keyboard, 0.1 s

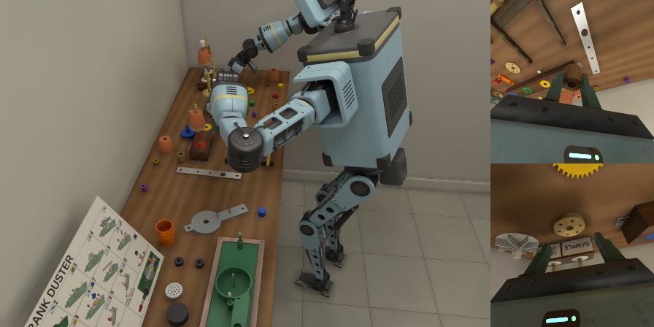R -111 1008 1822, -57 82 7, -12 0 -99, 82. L -109 847 1192, -18 97 18, -73 -1 -68, 32. Base. Camera 1877, -1 65 76, 100 2 0

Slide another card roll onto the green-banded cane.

L> a5 r7 w22 q3 x2
